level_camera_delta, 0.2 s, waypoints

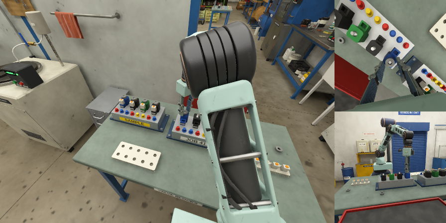R 95 493 527, 0 100 0, -79 0 -61, 41. Base. Head 17 44. Camera 639, 0 69 72, 100 0 0

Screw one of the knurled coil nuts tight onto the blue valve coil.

R501500500499446500500 B500500500
